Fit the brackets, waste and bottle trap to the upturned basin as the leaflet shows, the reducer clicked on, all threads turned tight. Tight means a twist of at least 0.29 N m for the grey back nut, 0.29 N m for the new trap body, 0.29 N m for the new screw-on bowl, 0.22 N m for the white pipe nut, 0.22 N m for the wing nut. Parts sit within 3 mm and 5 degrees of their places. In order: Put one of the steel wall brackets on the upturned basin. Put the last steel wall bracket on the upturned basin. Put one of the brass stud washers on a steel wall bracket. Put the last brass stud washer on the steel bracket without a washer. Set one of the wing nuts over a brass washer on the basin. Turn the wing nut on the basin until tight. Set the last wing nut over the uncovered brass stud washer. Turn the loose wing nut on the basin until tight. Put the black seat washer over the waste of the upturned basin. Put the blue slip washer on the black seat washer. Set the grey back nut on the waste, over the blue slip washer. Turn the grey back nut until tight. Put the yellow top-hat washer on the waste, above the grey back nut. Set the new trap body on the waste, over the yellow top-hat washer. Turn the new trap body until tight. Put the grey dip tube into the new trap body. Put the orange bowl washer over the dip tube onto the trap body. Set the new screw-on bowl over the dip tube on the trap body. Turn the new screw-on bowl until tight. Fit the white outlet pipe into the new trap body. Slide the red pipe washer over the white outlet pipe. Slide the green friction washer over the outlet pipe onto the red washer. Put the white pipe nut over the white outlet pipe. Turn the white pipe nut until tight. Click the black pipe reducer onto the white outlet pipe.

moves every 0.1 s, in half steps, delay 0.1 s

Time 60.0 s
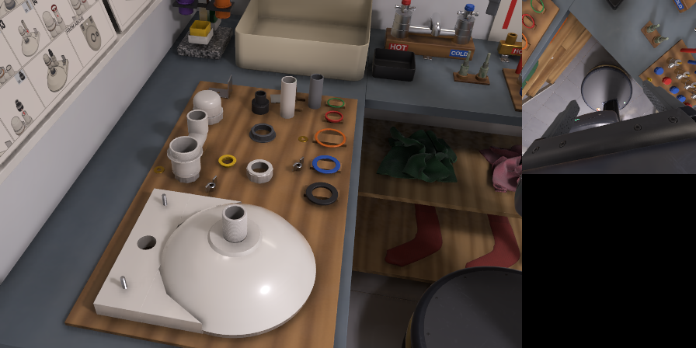C540 R631609523500600500564500577110e667521452

hold
B503501504
B511504516
B521507531
B530511545
B538514556
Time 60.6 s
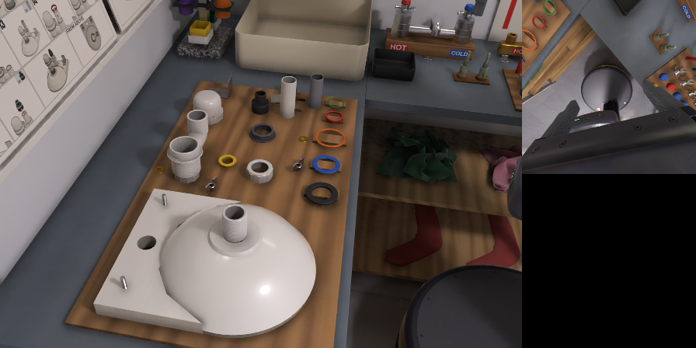C540 R620609521499600500559501581110e661521452

B544517565
B547519570
B547519570
B546519569
B542516562
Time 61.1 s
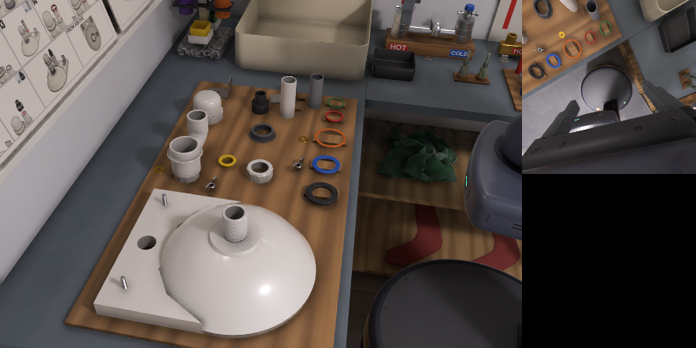C540 R570610508500600500535500594110e628521453

B535513553
B527510542
B518507528
B508503512
hold
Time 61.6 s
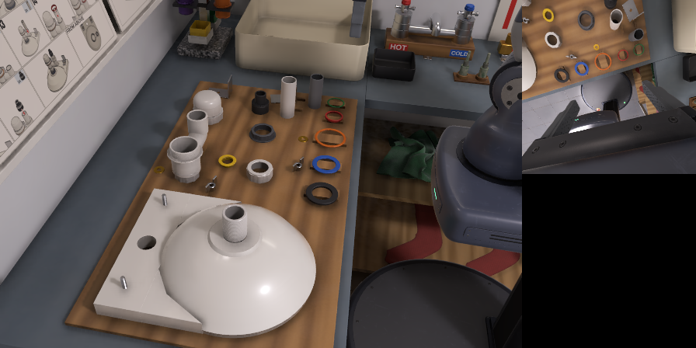C540 R548610496500600500522500598110e613521450

hold
R496496507500504500500 B500500500
R490494517500512500500
R483510534500528500500
R475530548500544500500
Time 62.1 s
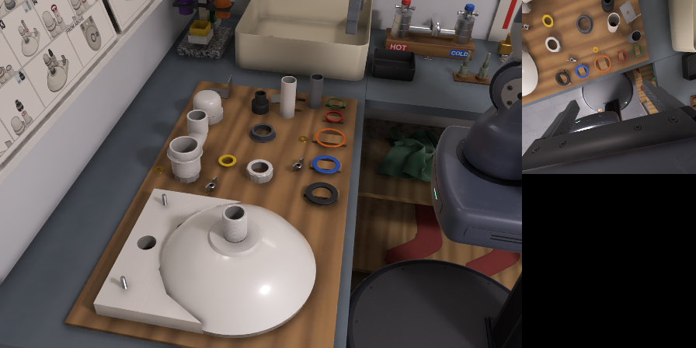C540 R546610500500600500532500595110e610521452

R468548560500556500500
R465562565500562500460
R465570565502562501460
R466572564502560501460
R467572562502558501460
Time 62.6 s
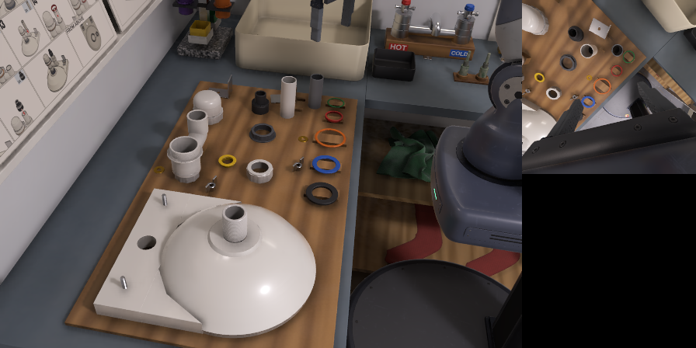C540 R538624515500600500574500567091e596525465

R468574560502556501460
R469576558502554501460
R470578557502552501460
R473580551500548500460
R475582548500544500468
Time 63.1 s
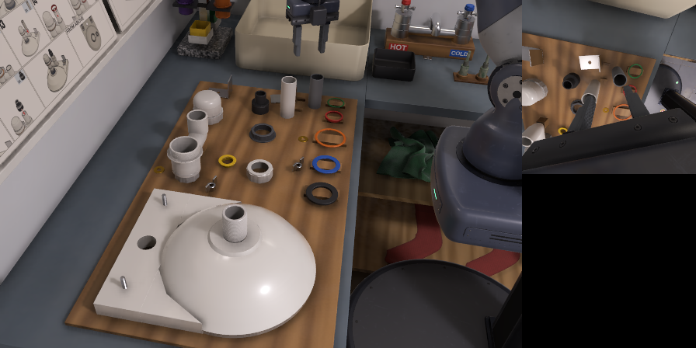C540 R528648533501600499598499518042e578540485

R481578538502530501500
R486570524502516501500
R493554512
R498536503502502501500
R500518500
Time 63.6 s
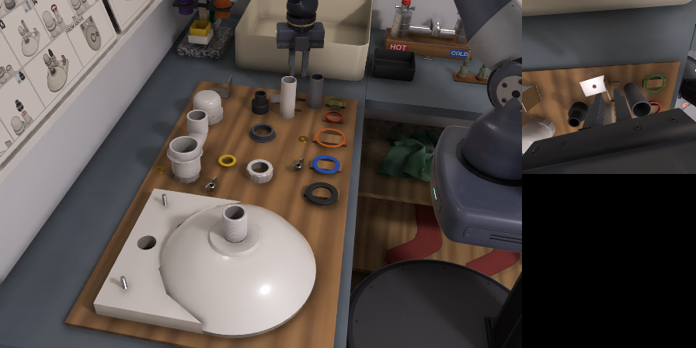C540 R525664539501600500600499502019e571550493

R501504498
hold
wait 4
R501496498
hold
hold
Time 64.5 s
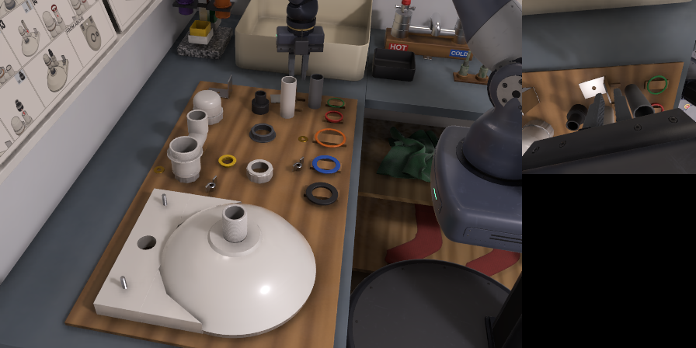C540 R525666539500600500600500502019e570551494

hold
R500516500
R498530499499500502500
R497534498
R498530499
R501520498
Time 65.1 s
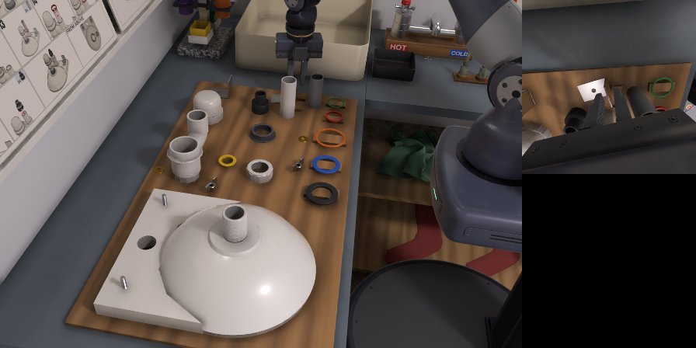C540 R524672538500600500600500502019e568555496

R503508499
hold
hold
R501498498500500500481
hold
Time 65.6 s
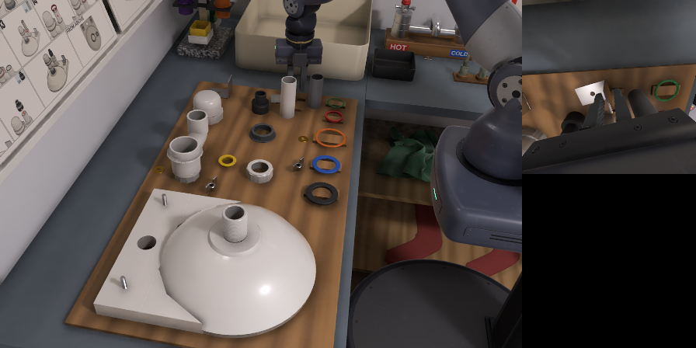C540 R524674538500600500600500502018e567555496

hold
hold
hold
hold
R500476500
R500450500
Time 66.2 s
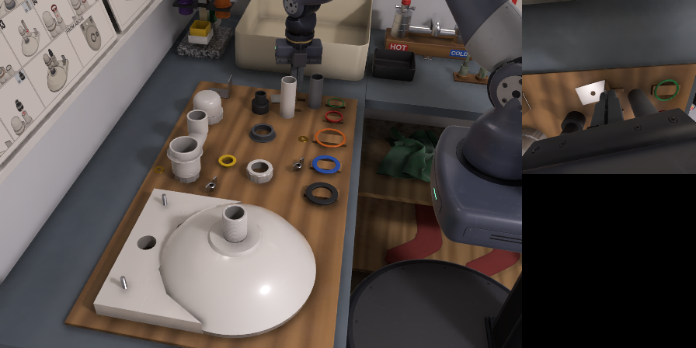C540 R524674538500600500600500502002e567555496

R502422501
R501404498
R498402492500498500500
R489412482500492500500
R477426464500476500500
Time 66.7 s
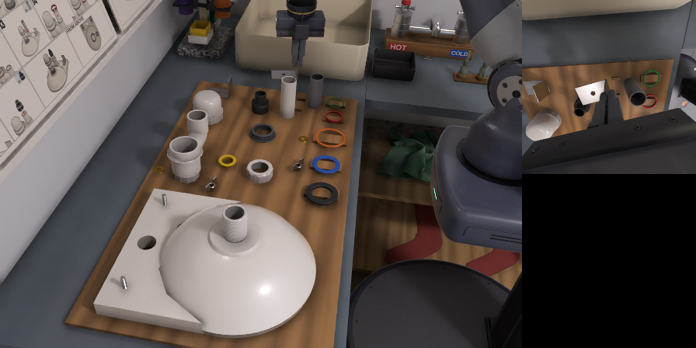C540 R523651537500600500600500504002e575543488

R463438444500460500500
R451452428500446500500
R446468421500438500500
R440478415500432500500
R441486414498432499500
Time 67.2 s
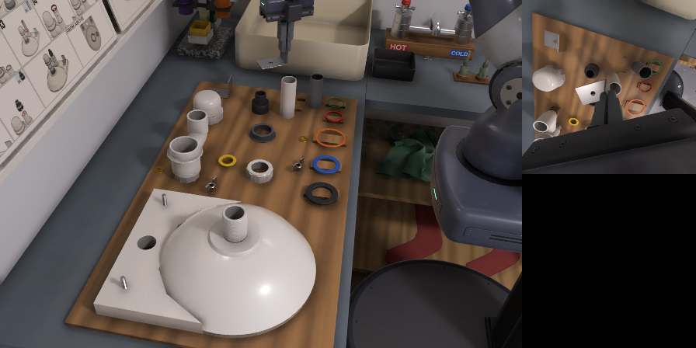C540 R513638522500600500591500542002e574539478

R441492414498432499500
R440496415499432502500
R441500414499432502500
R441502414500434500500
R441506414500434500500
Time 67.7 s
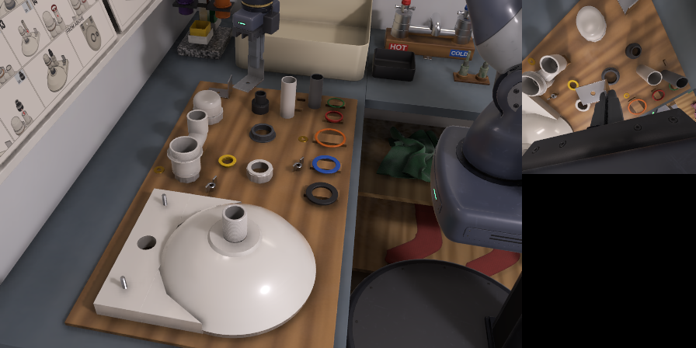C540 R497637498500600500547500588002e567540468

R440508415499432502500
R440512415499432502500
R440512415500432500500
R442512416500434500500
R443514417499434502500
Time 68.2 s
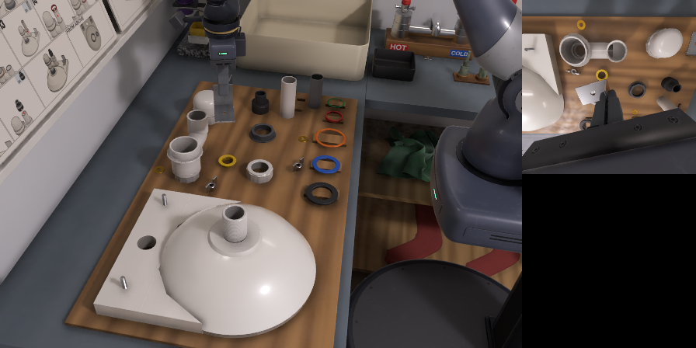C540 R480640474500600500485500599002e556546459

R443516415499434502500
R442518416500434500500
R442520416500434500500
R442522416500434500500
R443522417499434502500
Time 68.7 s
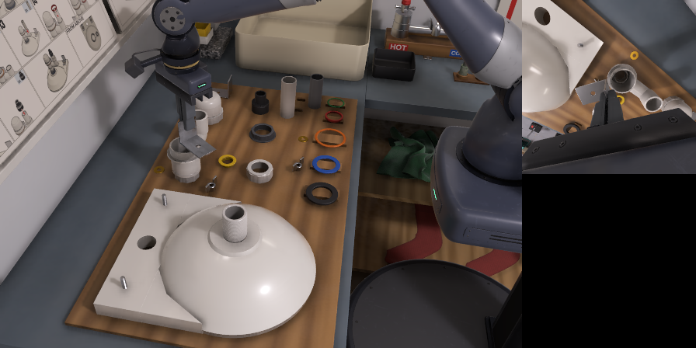C540 R464645451500600500430500571002e545558448

R444526420499436502500
R450526430500446500500
R457526439500456500500
R469522457499476502500
R483516474499492502500
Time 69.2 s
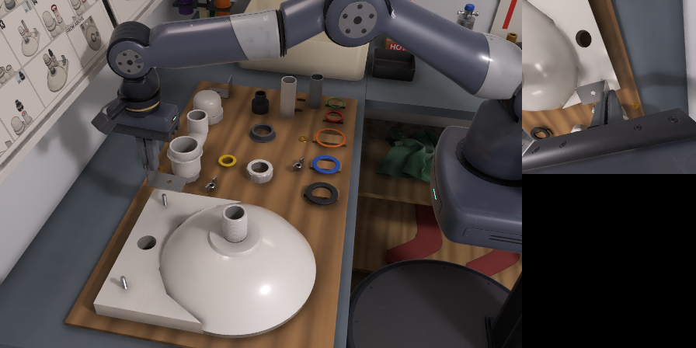C540 R450652430500600501403500524002e533579438

R493508489
hold
R502496501
hold
R502498504
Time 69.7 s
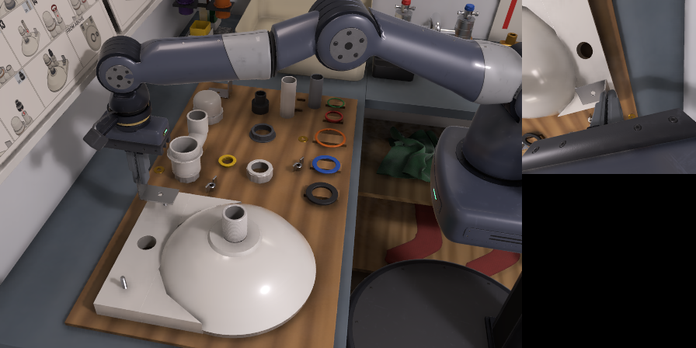C540 R447655426500600500402500520002e531585436

R504498518
R505500532498500499500
R505506528
R502516517
R502516508
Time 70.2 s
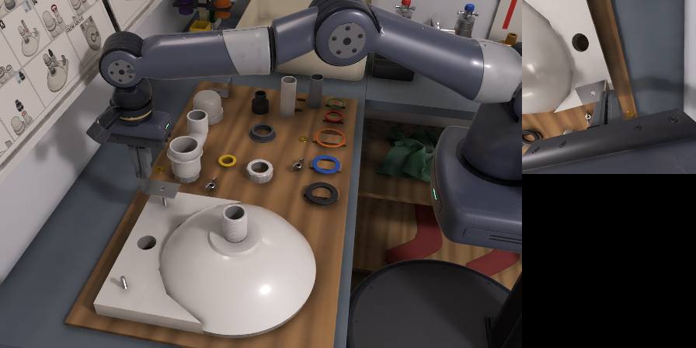C540 R448656431500600499402500520002e531585439

R502512504
R502510501
R502510501
hold
hold
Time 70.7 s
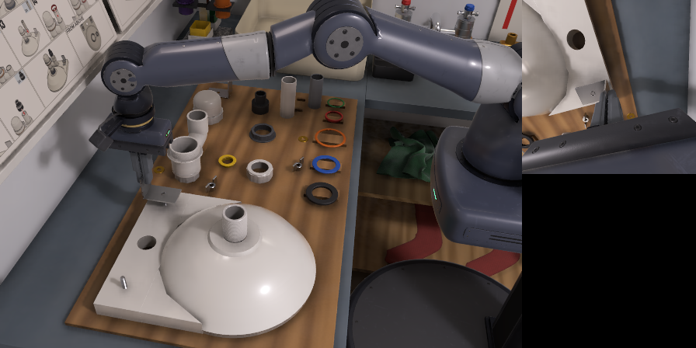C540 R447660432500600500402500520002e531586439

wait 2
R503498502
hold
R503496502
R503496502
hold
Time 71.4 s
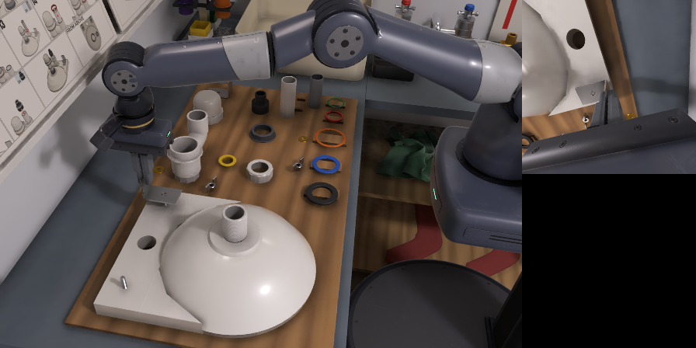C540 R448660432500600500402500520002e531586439

hold
R502510501
R502522501
R503526502
R503520502
R502510501
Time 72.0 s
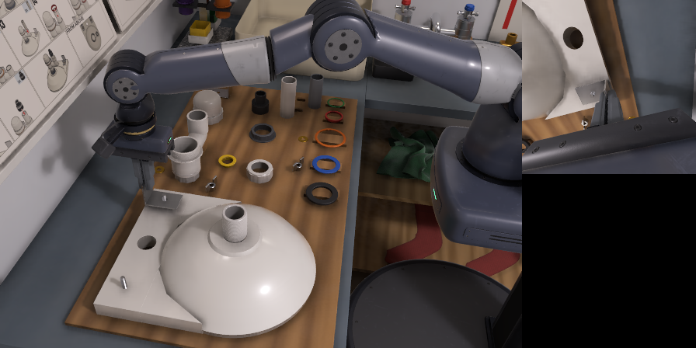C540 R448665432500600500402500520002e530588439

hold
hold
hold
R503498502500500500512
hold
hold
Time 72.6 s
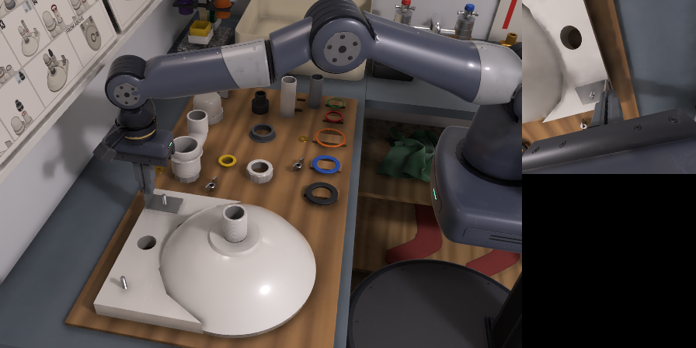C540 R448666432500600500402500520009e530588439

R502498501
hold
hold
R502476501
R503456502
R505450507
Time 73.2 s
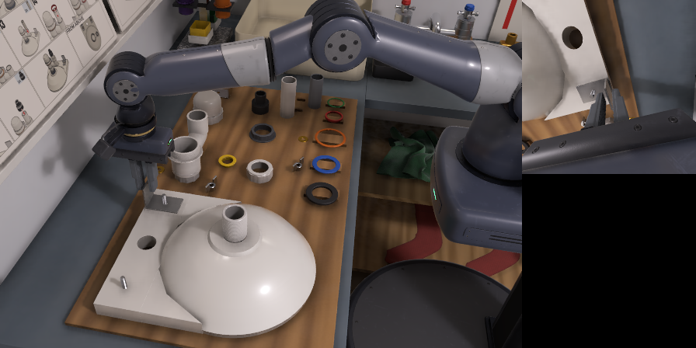C540 R448663432500600500402500520014e530588439

R506456517500504500500
R512462544500516500500
R521468569500528500500
R527474591499536502500
R529482599501542503500
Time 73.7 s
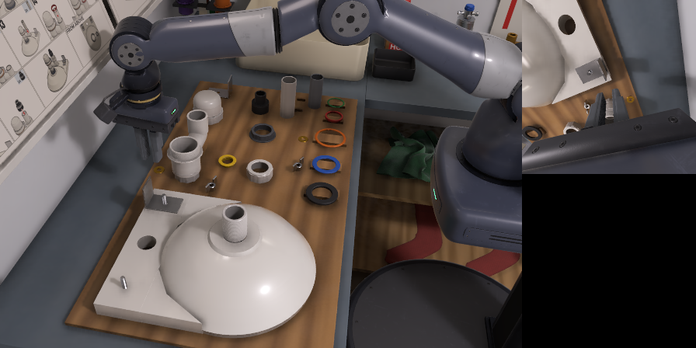C540 R451653446500600499408500538014e534575446

R529490599502542501500
R529492599500542500500
R528494601500542500500
R529498604500542500540
R528500601500542500500
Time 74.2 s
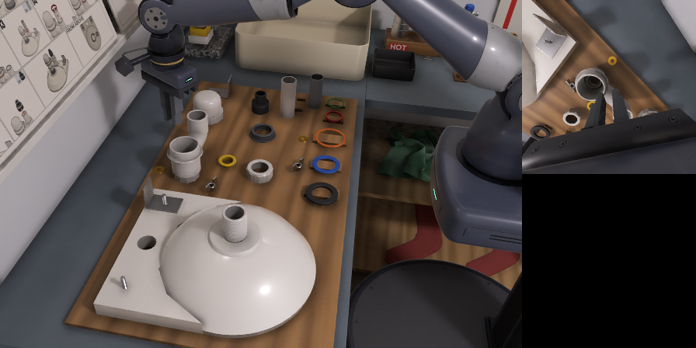C540 R458651474499600500430499572019e539569460

R528500601499542502500
R528502601501542503500
R528504601502542501500
R530508602500544500500
R529508599499542502500
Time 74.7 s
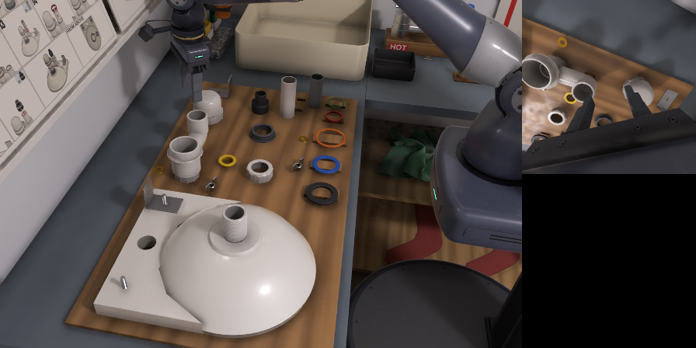C540 R465653502498600500464499593054e542569474

R529508599499542502500
R527512598500542500500
R527516598500542500500
R528516596499540502500
R526518593501538503500
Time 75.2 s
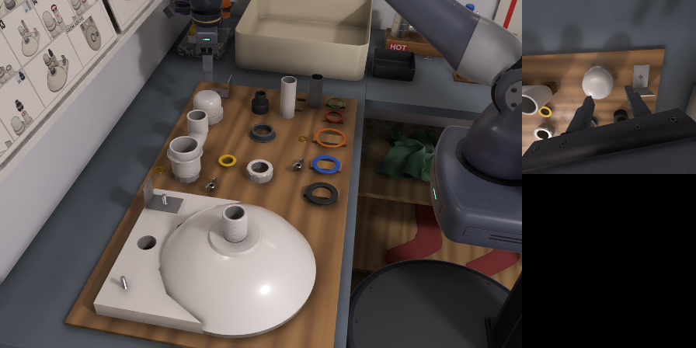C540 R471656529497600500504500600054e545578488

R522522584502534501500
R519524564500522500500
R513526542500510500500
R506526522
R503526506
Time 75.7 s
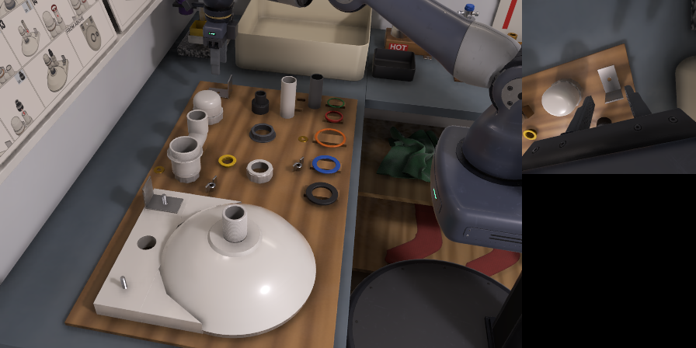C540 R475663544497600500521500598054e546588496

R503516499
hold
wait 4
R501498498
R499498497
hold
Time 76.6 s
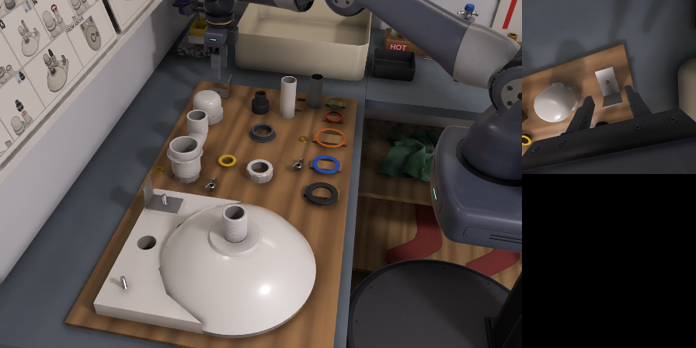C540 R475666544497600501521500598054e545590496

hold
hold
B501500500
B502499500
B503498500
hold
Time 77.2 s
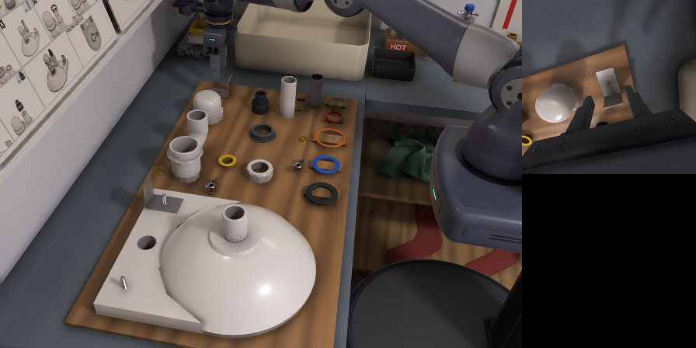C540 R475666544497600501521500598054e545590497

hold
hold
hold
hold
R500516496
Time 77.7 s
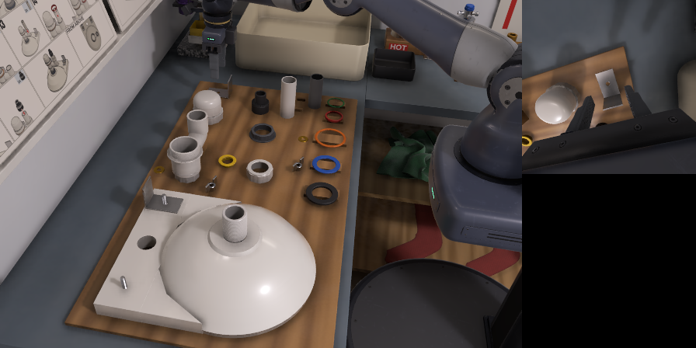C540 R474666545497600501521500598054e544590497

R498536495500498500500
R500550496
R501554498
R503548499
R501538498
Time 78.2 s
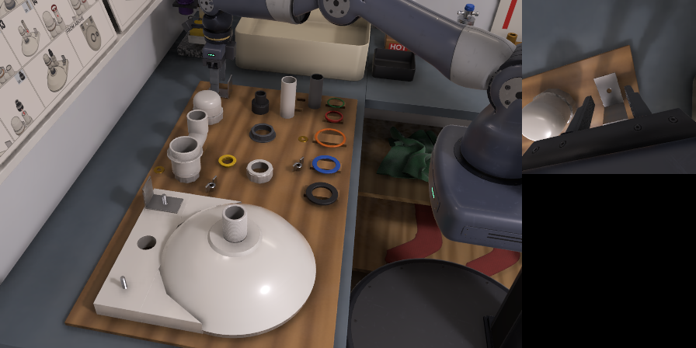C540 R474677544497600500520500598054e543595497

R500520500
R501508498
R503500499
hold
hold
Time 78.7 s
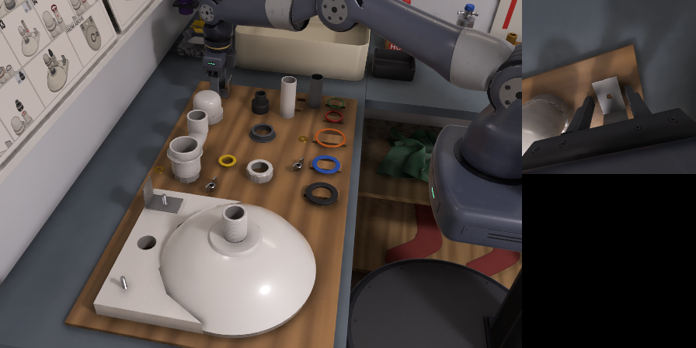C540 R474681544497600500520500598054e543599498

R502500501500500500480
hold
hold
hold
hold
hold
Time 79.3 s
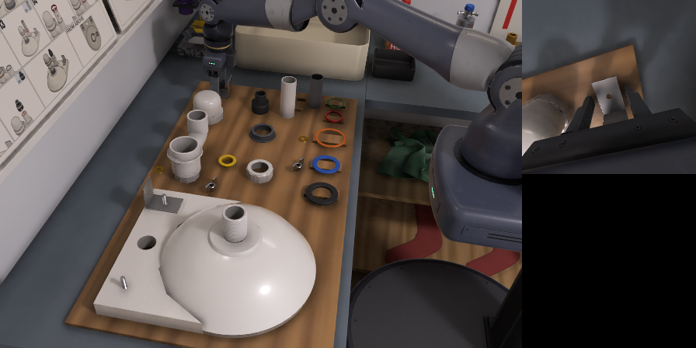C540 R474681544497600500520500598051e543599498

hold
hold
hold
R501500498502500501494
hold
hold
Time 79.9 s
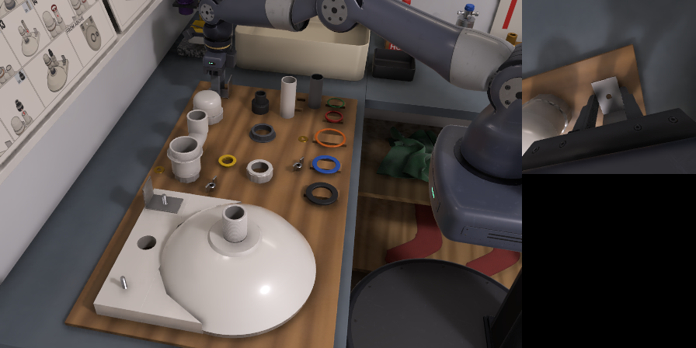C540 R474681544497600500520500598040e543599498

R501478498
R501452494500498500500
R499424481500490500500
R497412464500482500500
R495416444501468498500
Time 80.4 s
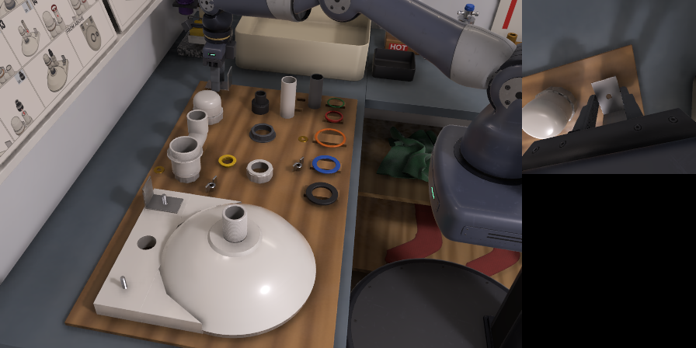C540 R474672542497600501517500599040e544591496

R493426427501454498500
R492436417501444498500
R492446413501440498500
R491456407501436498500
R490462405501436498500
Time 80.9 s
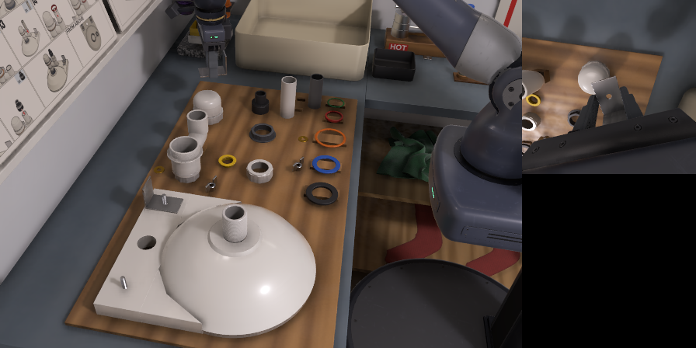C540 R471652520498600501468498595040e546568482

R489466402500434500500
R488470399500432500500
R490476400501430498500
R490480400501430498500
R488484399499430497500
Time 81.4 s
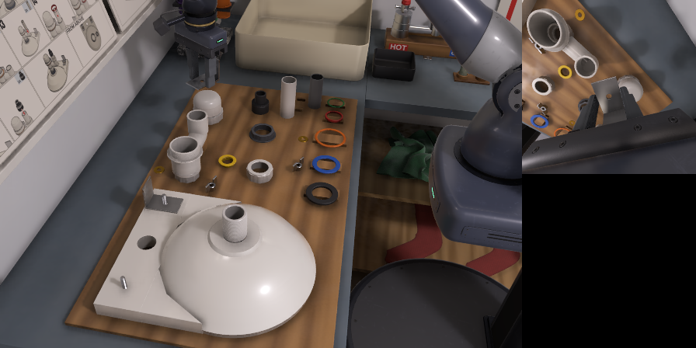C540 R468645493498600501417498556039e547558467

R488486399501430498500
R489490397500430500500
R490490400500432500500
R490492400501432498500
R488496399501430498500
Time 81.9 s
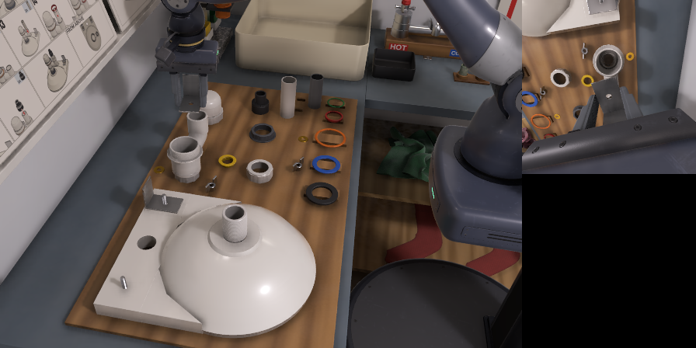C540 R466642468499600500400499499039e546556457

R489500397498428499500
R488502399498430499500
R489502402500432500500
R490506400500432500500
R488510399500430500500
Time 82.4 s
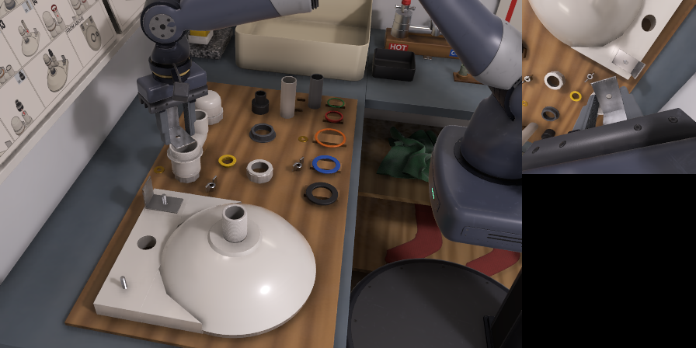C540 R462643440500600500422500438039e544558443

R487514401500430500500
R490518405498434499500
R492524413498442499500
R492528433500464500500
R496532454499486502500
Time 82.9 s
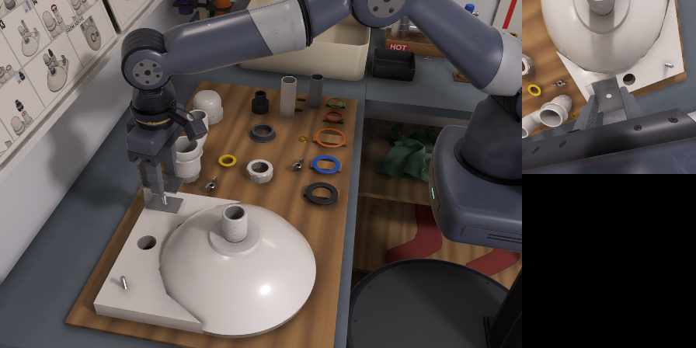C540 R460648413501600500473500404039e540567430

R498532478
R501528494
R502516501500500500500
hold
hold
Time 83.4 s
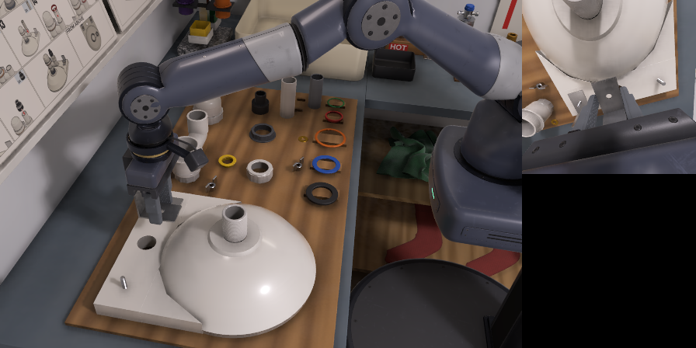C540 R459656407500600500479500402039e538572427

hold
hold
R502498504
R504498505
R504496505
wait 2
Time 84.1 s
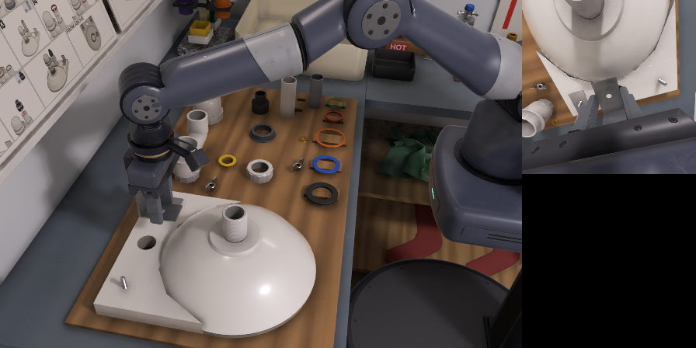C540 R459656407500600500479500402039e538571427

hold
B500503500
B500513500
B500529500
B500543500
B500551501
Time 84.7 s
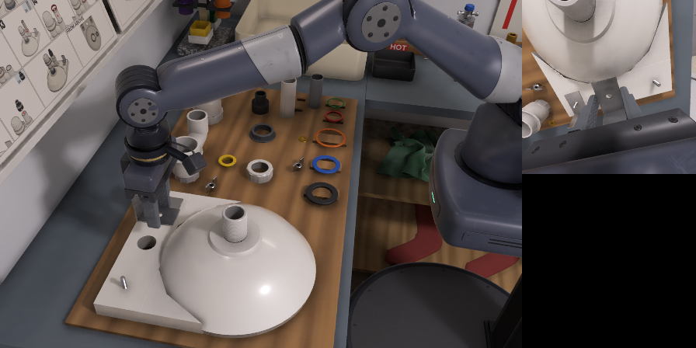C540 R458655402500600500479500402039e537571421

B500550501
B500543500
B499530500
B499514500
hold
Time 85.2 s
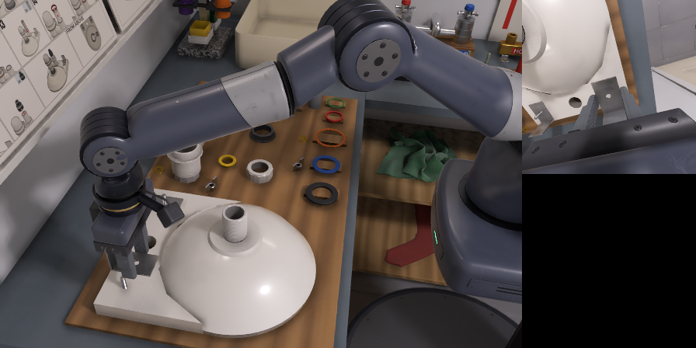C540 R453656377500600500479500402039e532571397

hold
hold
hold
hold
hold
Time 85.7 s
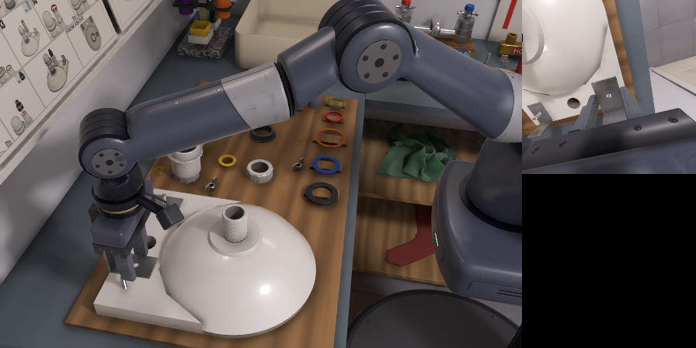C540 R453656377500600500479500402039e532572397

hold
R502512501
R501526498
R501530498
R502522501
R502512501
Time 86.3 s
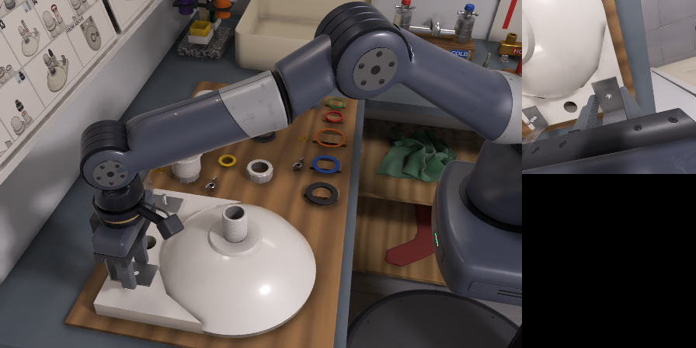C540 R453661377500600500479500402039e531574397

hold
hold
hold
R484496512
R468498523
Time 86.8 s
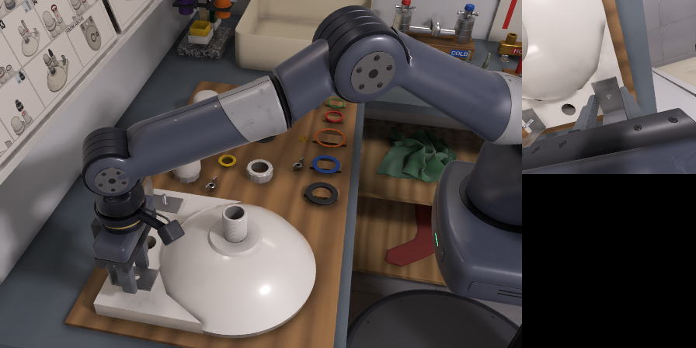C540 R451662378500600500479500402039e530576397

R467508522
R476514514
R488516509
R497514505
R502512501
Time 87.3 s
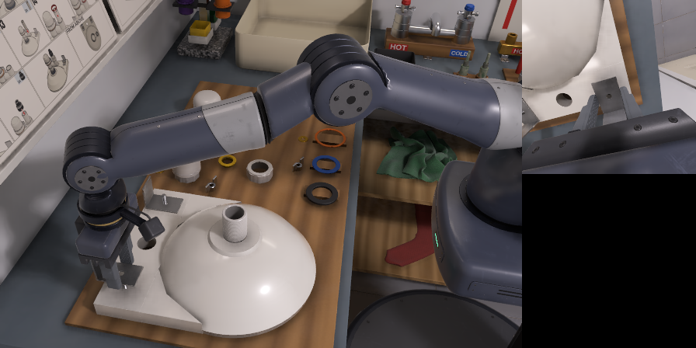C540 R446666381500600500479500402039e526585399

R502510501
hold
R503500502
hold
hold
